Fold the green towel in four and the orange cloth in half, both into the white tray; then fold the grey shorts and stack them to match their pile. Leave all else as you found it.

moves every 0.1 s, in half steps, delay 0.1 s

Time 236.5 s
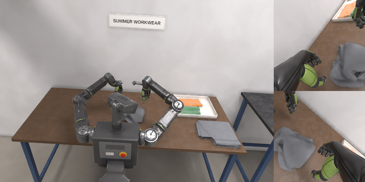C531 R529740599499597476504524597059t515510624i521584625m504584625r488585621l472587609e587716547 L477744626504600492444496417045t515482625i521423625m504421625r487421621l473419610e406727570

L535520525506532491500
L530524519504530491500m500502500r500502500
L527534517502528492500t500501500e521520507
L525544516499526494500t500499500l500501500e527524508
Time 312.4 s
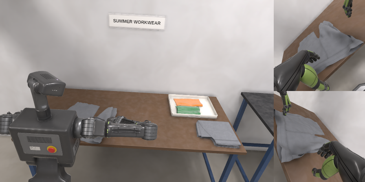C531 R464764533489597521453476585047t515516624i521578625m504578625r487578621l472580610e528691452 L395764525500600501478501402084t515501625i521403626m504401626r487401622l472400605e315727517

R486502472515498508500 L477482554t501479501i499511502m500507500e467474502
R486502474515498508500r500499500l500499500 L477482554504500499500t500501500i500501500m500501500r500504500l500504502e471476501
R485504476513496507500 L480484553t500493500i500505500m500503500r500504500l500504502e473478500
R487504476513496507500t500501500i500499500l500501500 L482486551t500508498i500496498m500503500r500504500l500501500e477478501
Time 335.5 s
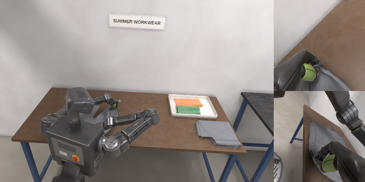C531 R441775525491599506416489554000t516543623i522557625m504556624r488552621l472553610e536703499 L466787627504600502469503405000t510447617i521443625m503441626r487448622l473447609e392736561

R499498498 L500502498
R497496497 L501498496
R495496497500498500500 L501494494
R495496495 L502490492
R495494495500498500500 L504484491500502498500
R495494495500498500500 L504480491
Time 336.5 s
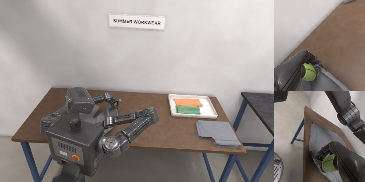C531 R439774525491599505415489551000t516543623i522557625m504556624r488552621l472553610e535701499 L469782624504600502468504405000t510447617i521444625m503441626r487448622l473447609e392734562

R494490499500496500500 L520464486
R494488499500494500500 L524458483502504500500
R494488499500494500500 L531452483
R494488499500496500500 L535448481501502502500
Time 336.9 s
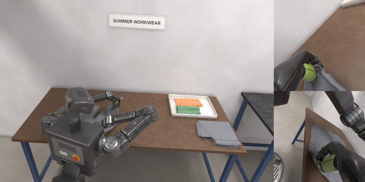C531 R438772525491599505413489548000t516543623i522557625m504556624r488552621l472553610e534698500 L473775622504600503466504406000t510447617i521444625m503441626r487448622l473447609e395730562

R494488501500496500500 L535446481501502502500
R494486501500494500500 L535444483501504502500
R494486501500494500500 L528444486501504502500e530466493
R494486501500494500500 L523444489e524462493
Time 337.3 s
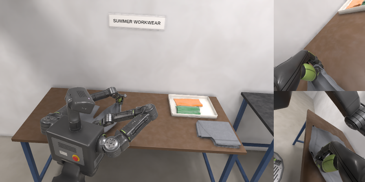C531 R437769525490599504411489545000t516543623i522557625m504555624r488552621l472553610e532693500 L481763619503600504464504407000t510447617i521444625m503441626r487448622l473447609e402724561

R492488500500494500500 L512450493502502500500
R492488498500494498500 L503452495
R492486500500494500500 L494450499501502496500
R492488500500494500500 L487456501
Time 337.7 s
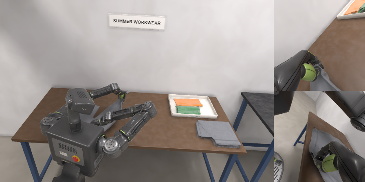C531 R436767526491599504409490541000t516543623i522557625m504555624r488552621l472553610e529688499 L484753618502600505463505407000t510447617i521444625m503441626r487448622l473447609e404718561

R492488500500494500500e487476505 L481458504499500496500t510480488
R492490500500494500500e487476505 L478458505
R491490502502494500500 L472458506499500498500r500501500
R492490500500494500500 L468466505499500498500
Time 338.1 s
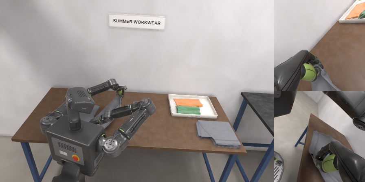C531 R435765526490599504408489537000t516543623i522557625m504555624r488552621l472553610e527684500 L480744619505600504463506407000t510447617i521444625m503441626r487448622l473447609e399714562

R492488498500494500500 L466462506499500496500
R492490498500496500500 L463464510
R492490498500496500500 L461468509499500498500
R492490498500494500500 L463470508499502498500
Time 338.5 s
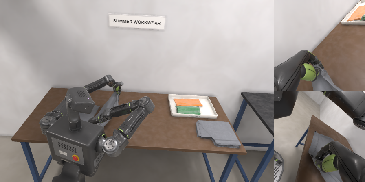C531 R433763527490599503406489533000t516543623i522557625m504555624r488552621l472553610e525682500 L472737621507600503463506407000t510447617i521444625m503441626r487449622l473447609e393712564

R494492499 L463474510499502498500
R494494499500496500500 L463474510499500498500
R494494499 L465478508
R494494499500498500500 L467480509500500498500
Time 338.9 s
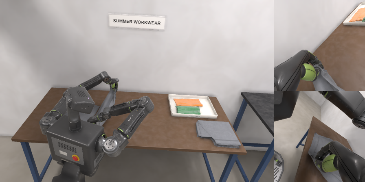C531 R432762527490599503405489530000t516543623i522557625m504555624r488552621l472553610e525682501 L465732623509600502463505407000t510447617i521444625m503441626r487449622l473447609e387711564

R496494499500498500500 L478486505
hold
L500496498
hold
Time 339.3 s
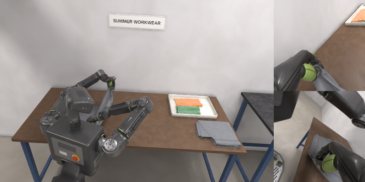C531 R431761527490599503405490529000t516543623i522557625m504555624r488552621l472553610e525683501 L461730625510599502463506407000t510447617i521444625m503441626r487449622l473447609e385711565

hold
hold
hold
R501500496 L499494496
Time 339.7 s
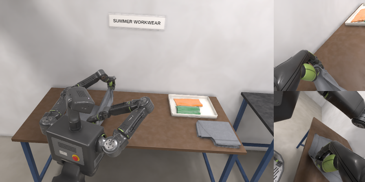C531 R431761527490599503405489529000t516543623i522557625m504555624r488552621l472553610e525683501 L461730625510599502463506407000t510447617i521444625m503441626r487449622l473447609e385711565

hold
hold
hold
hold
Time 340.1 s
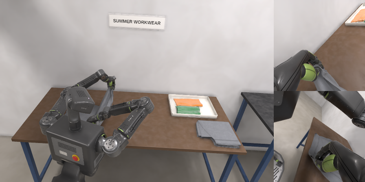C531 R432761527490599503405489529000t516543623i522557625m504555624r488552621l472553610e525683501 L461730624510599502463506407000t510447617i521444625m503441626r487449622l473447609e385711565

hold
hold
hold
hold
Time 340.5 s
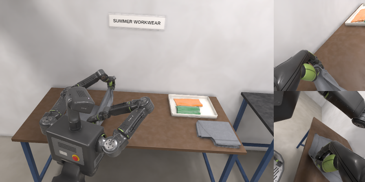C531 R432761527490599503405489529000t516543623i522557625m504555624r488552621l472553610e525683501 L461730624510599502463506407000t510447617i521444625m503441626r487449622l473447609e385711565

hold
hold
hold
B500505500
B499516500
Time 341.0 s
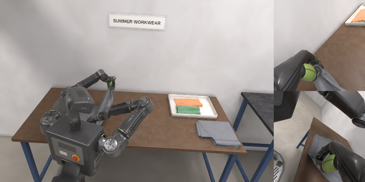C531 R431761527490599503405489529000t516543623i522557625m504555624r488552621l472553610e524683501 L461730624510599502463506407000t510447617i521444625m503441626r487449622l473447609e384711565

B498529500
B497540500
B496549501
B495556501
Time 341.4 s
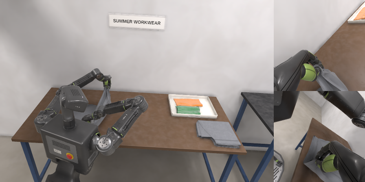C531 R416761532490599503405489529000t516543623i522557625m504555624r488552621l472553610e509683506 L445730629510599502463506407000t510447617i521444625m503441626r487449622l473447609e369711570

B495559500
B496560500
B496558500
B496553501
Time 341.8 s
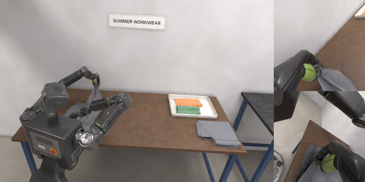C531 R391761539490599503405489529000t516543623i522557625m504555624r488552621l472553610e485683513 L420730637510599502463506407000t510447617i521444625m503441626r487449622l473447609e345711577

B497545501
L505496495 B498536500
B498525500
B499513500
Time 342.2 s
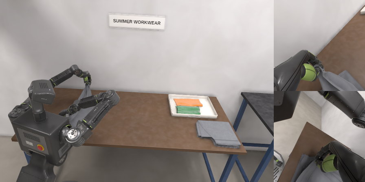C531 R375761545490599503405490529000t516543623i522557625m504555624r488552621l472553610e470683518 L404730642511599502463506407000t510447617i521444625m503441626r487449622l473447609e330711582

hold
hold
hold
hold
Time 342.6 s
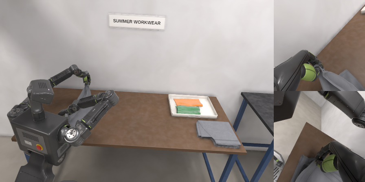C531 R376761544490599503405489529000t516543623i522557625m504555624r488552621l472553610e469683518 L405730642510599502463506407000t510447617i521444625m503441626r487449622l473447609e329711582

hold
hold
hold
hold
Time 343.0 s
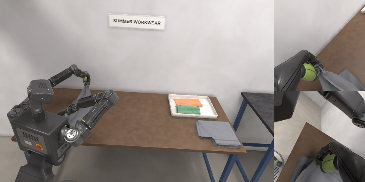C531 R375761545490599503405489529000t516543623i522557625m504555624r488552621l472553610e468683518 L404730642510599502463506407000t510447617i521444625m503441626r487449622l473447609e328711582

hold
hold
hold
hold
